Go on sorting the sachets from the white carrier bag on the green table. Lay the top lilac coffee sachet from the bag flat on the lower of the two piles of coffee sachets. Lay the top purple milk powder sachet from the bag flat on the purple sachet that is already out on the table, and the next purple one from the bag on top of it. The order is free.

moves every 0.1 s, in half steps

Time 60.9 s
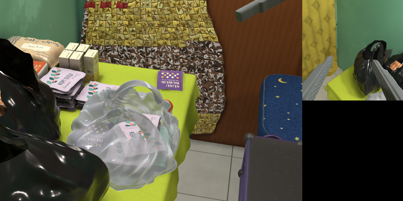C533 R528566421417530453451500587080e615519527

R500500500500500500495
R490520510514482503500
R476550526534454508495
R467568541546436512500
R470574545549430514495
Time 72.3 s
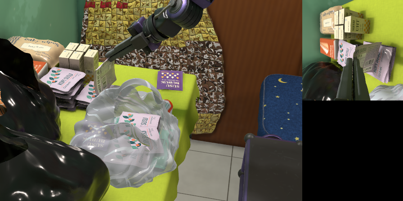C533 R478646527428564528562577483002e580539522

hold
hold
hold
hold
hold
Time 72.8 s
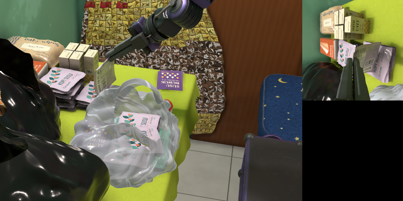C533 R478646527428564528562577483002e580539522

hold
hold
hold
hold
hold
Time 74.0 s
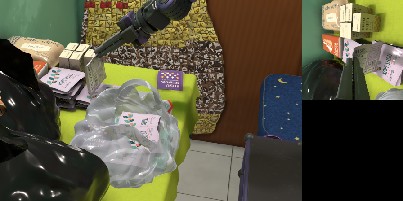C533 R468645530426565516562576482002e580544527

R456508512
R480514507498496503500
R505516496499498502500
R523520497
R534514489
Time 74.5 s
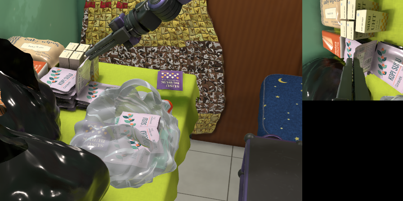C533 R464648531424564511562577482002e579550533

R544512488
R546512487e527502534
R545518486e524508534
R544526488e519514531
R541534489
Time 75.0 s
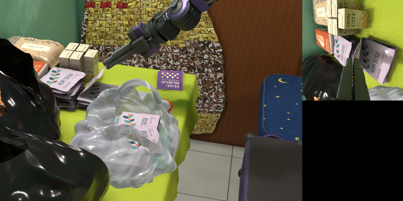C533 R477653527424564511562577482002e585552541

R535538490
R530540492
R522540494
R516540496
R511536497
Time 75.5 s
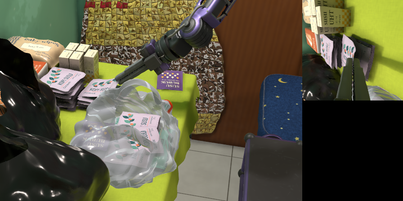C533 R484664525424564510562577482002e586560548

R507528499e501530514
R503516499e501520510
Re500508504
hold
hold
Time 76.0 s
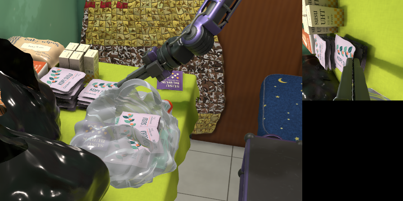C533 R485668525424564510562577482002e586564550

hold
hold
hold
R497498501500500500509
R493496501500500500515
R496496500
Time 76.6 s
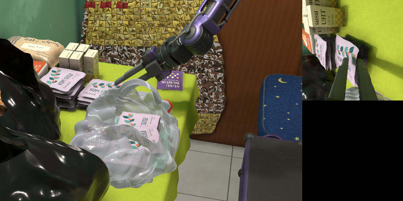C533 R484667525424564510562577482017e586564549

R503496499
R514496496
R523494492500500500507
R527482493
R525474493
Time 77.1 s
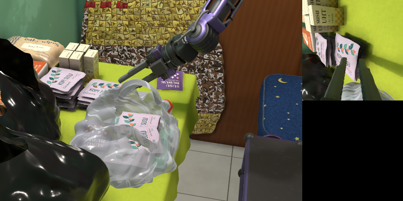C533 R488666524424564510562577482024e589561550

R515480497
R505494499
hold
hold
R508458491496512491507
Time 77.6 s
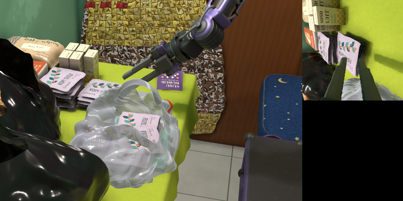C533 R491662523425565511563576481024e590559550

R514418480492526482511
R514414467489530480500e495374384
R510436466488530481500e492394369
R505438464488530484504e494410361
R500438459487532486500e502438395
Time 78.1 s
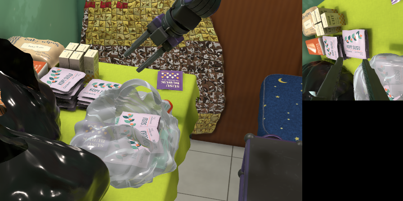C533 R493641515441577523565562456039e589530520

R499444458486536485500e506468441
R502454455484538484500
R503460442481542485500
R505468431478552485500
R504484424477558487500
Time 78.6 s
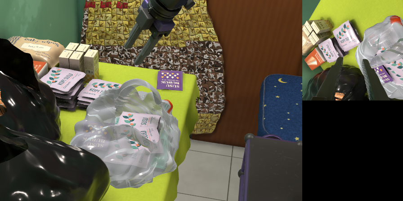C533 R494630499463588528546544423039e588526509

R502498423477558492500
R501508422478560494500
R499514421480560495500
R497526425480556498500e455536470
R495542433484552500500
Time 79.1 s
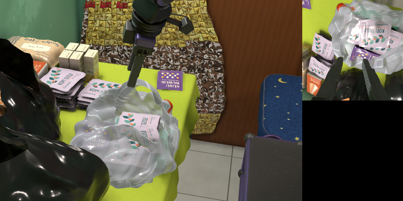C533 R494634478482595526498526403039e576533499

R492564454492536502500
R491584476500516504500
R488594493506502506500
R483592497510498506503
R469578494514496508500e462556465
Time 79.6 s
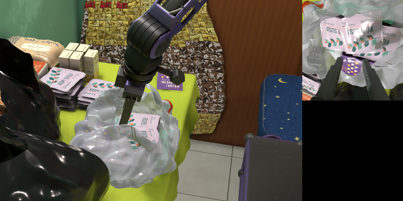C533 R490657473481593531486529405042e565546490

R453556489519496511503e466560455
R449534480520496509500
R454516472519496506500
R459504467518496505500
R463500463516498504500
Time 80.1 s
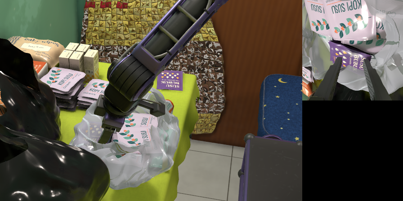C533 R477663466474585546487544411043e558561476

R474498473511498501500
hold
hold
R500500500
hold
R500502500500500500504
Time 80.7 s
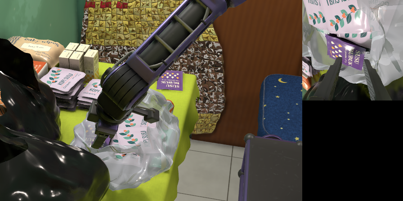C533 R475663464473583549487547413043e557566472

R502510501
R501522503
R501528505
R501526507
R501520510
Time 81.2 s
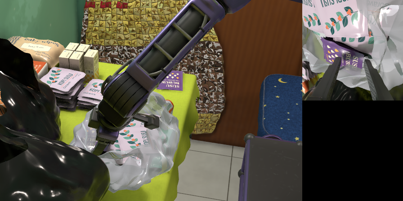C533 R475669465473583549487547413047e556568471

R501512514500500500490
R502500508
R501492498500500500490
R498492492500500500490
R497492489500500500490
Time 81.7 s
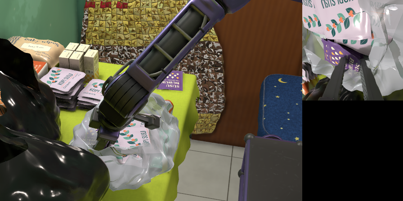C533 R475669466473583549487547413027e556568472

R499492490500500500490
R499490490500500500490
R499490490500500500491
R499492490500500500494
R499492495
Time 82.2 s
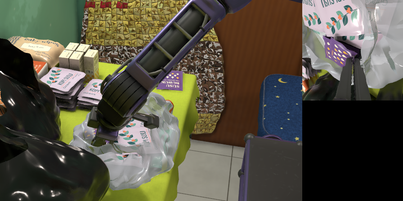C533 R475666463473583549487547413003e556568470

R499492497500500500495
R500490500
R501490503
hold
hold
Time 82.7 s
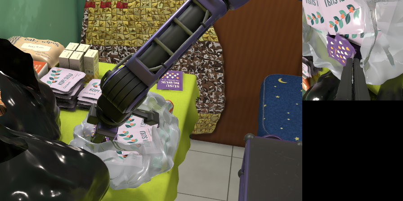C533 R475664463473583549487547413002e557566471

hold
R500498500500500500506
R503486502
R509476505
R515472506
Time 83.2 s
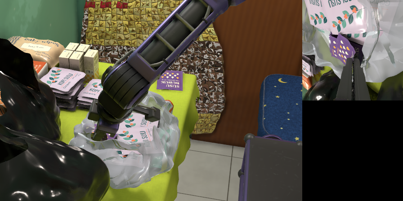C533 R475662464473583549487547413002e558564471

R518476505
R511484504
Re501496507
hold
hold
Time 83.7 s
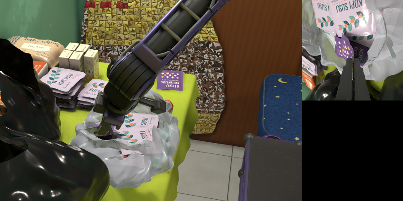C533 R478658465473583549487547413002e559560473

hold
hold
hold
hold
hold
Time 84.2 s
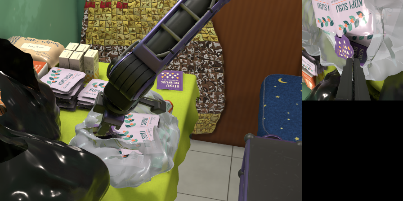C533 R478658465473583549487547413002e559560473

hold
hold
R501500498
hold
hold
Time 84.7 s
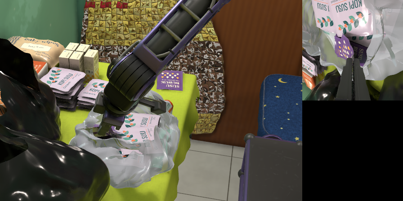C533 R478658464473583549487547413002e559560473

hold
hold
hold
hold
hold
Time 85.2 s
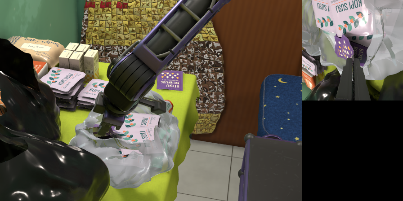C533 R478658464473583549487547413002e559560473

hold
hold
hold
hold
hold
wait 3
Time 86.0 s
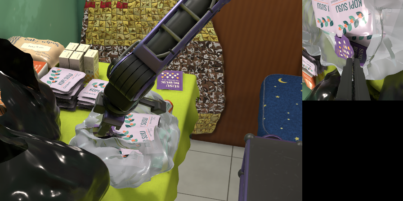C533 R478658464473583549487547413002e559560473

hold
hold
hold
hold
hold
hold
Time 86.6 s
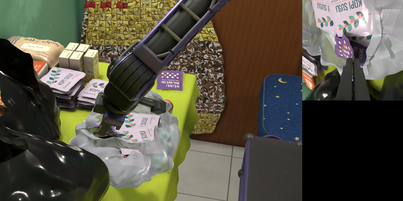C533 R478658464473583549487547413002e559560473

hold
hold
hold
hold
hold
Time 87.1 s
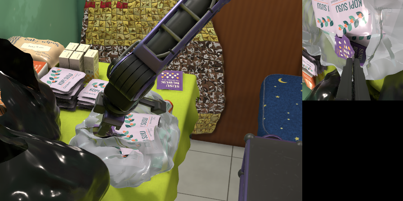C533 R478658464473583549487547413002e559560473

hold
hold
hold
hold
hold
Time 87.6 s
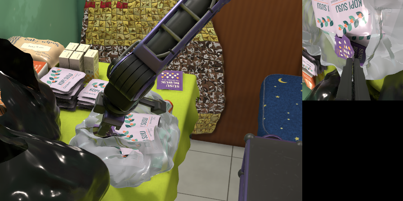C533 R478658464473583549487547413002e559560473

hold
hold
hold
hold
hold
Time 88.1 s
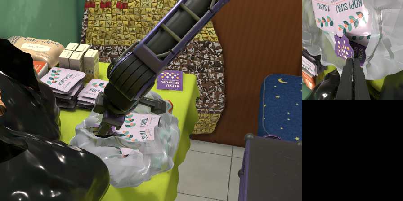C533 R478658464473583549487547413002e559560473

hold
hold
hold
hold
hold
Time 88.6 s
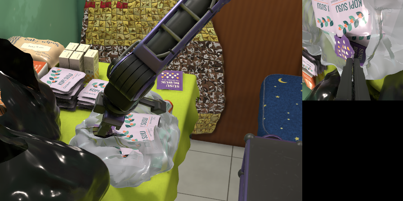C533 R478658464473583549487547413002e559560473

hold
hold
hold
hold
hold
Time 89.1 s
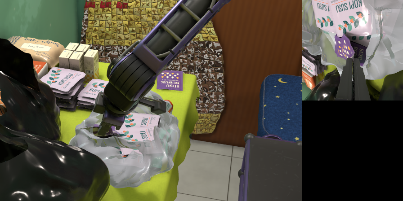C533 R478658464473583549487547413002e559560473

hold
hold
hold
hold
hold
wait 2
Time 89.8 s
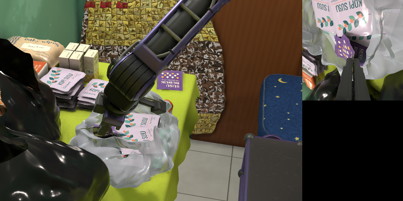C533 R478658464473583549487547413002e559560473

hold
hold
hold
hold
hold
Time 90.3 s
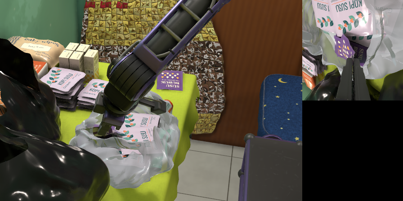C533 R478658464473583549487547413002e559560473

hold
hold
hold
hold
hold
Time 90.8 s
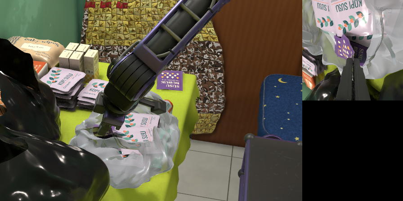C533 R478658464473583549487547413002e559560473

hold
hold
hold
hold
hold
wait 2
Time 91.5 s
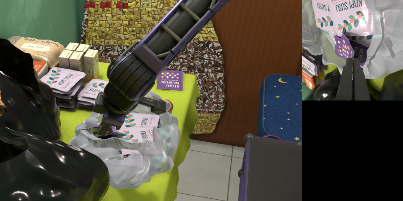C533 R478658464473583549487547413002e559560473

hold
hold
hold
hold
hold
hold
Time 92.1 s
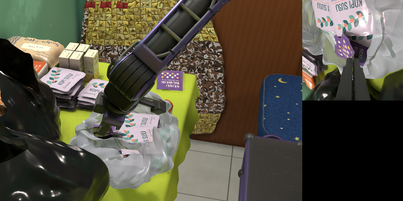C533 R478658464473583549487547413002e559560473

hold
hold
hold
hold
hold
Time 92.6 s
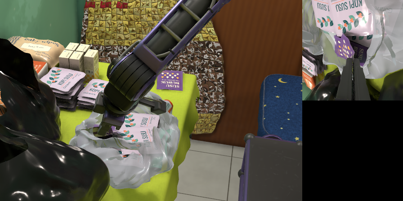C533 R478658464473583549487547413002e559560473

hold
hold
hold
hold
hold
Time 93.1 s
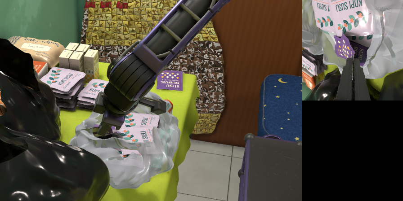C533 R478658464473583549487547413002e559560473

R522488501
R544474504
R549456507
R541442509
R533422512503500499500
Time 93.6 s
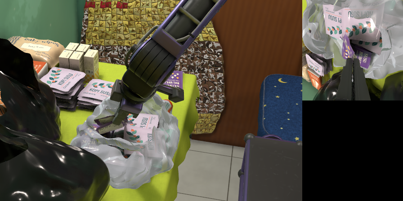C533 R487649466473583549487547413002e565547476

R524410514505500499500e536444518
R517402519508500498500
R515402534511500497500
R526428556513498498500
R536458583514496499500
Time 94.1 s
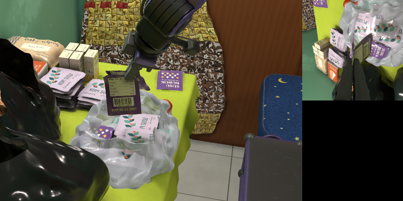C533 R493625474473579555488554416002e576532480

R541484597514494499500
R545502599514494499500e534466533
R545514599514494499500e530474533
R545518599513494498500
R543524598513496498500
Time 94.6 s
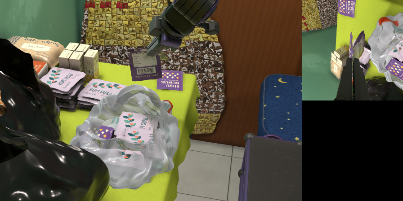C533 R505626501470572562494564423002e586523488

R540532596510498499500
R537540592510498499500
R535544591507498499500
R535550589507500499500
R533552588507500499500
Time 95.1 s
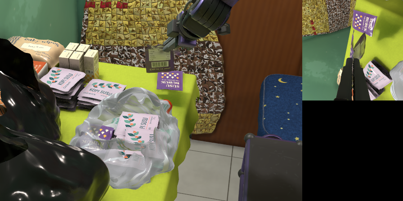C533 R516637527470567568496570429002e586523494

R531552587507500499500e479524536
R533552588507500499500
R533552588505500499500
R531550580504500500500
R520530550
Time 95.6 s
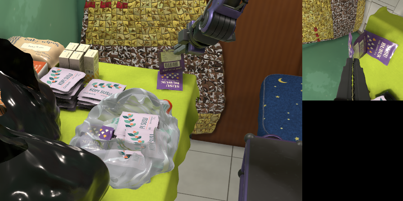C533 R524652551470564571496574433002e580531505

R506508517
hold
hold
hold
hold
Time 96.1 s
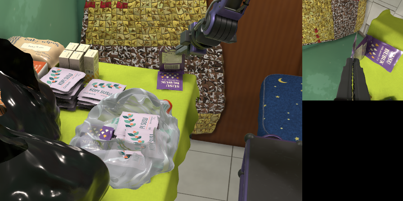C533 R525653553470563571496574433002e580532506

R498500499
hold
hold
hold
hold
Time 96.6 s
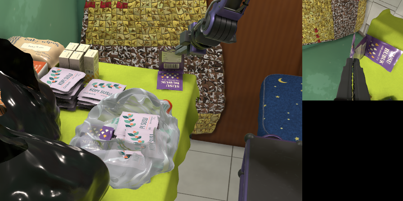C533 R525653553470563571496574433002e580532506

hold
hold
hold
hold
hold
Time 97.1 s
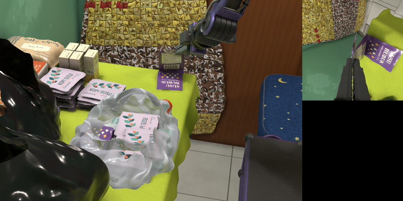C533 R525653553470563571496574433002e580532506

hold
hold
hold
hold
hold
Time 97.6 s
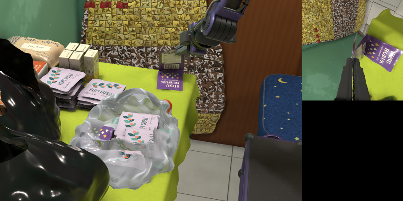C533 R525653553470563571496574433002e580532506

hold
hold
hold
hold
hold
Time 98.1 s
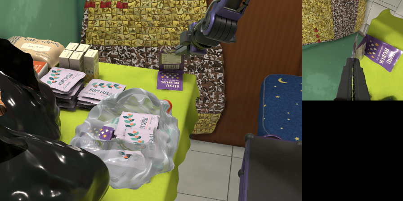C533 R525653553470563571496574433002e580532506

hold
hold
hold
hold
hold
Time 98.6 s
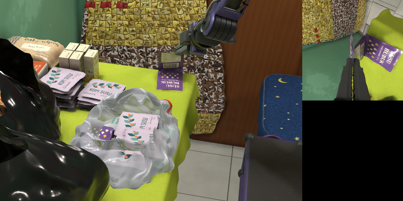C533 R525653553470563571496574433002e580532506

hold
hold
hold
hold
hold
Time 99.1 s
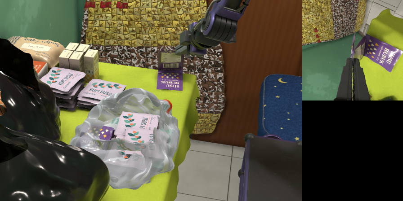C533 R525653553470563571496574433002e580532506

hold
hold
hold
hold
hold
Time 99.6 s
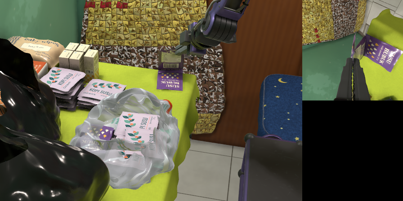C533 R525653553470563571496574433002e580532506

hold
hold
hold
hold
hold
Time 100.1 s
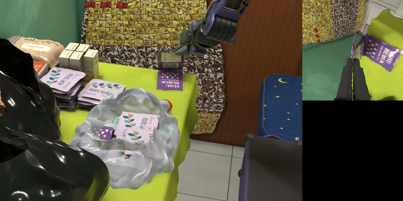C533 R525653553470563571496574433002e580532506

hold
hold
hold
hold
hold
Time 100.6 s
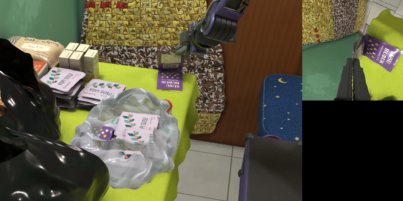C533 R525653553470563571496574433002e580532506

hold
hold
hold
hold
hold
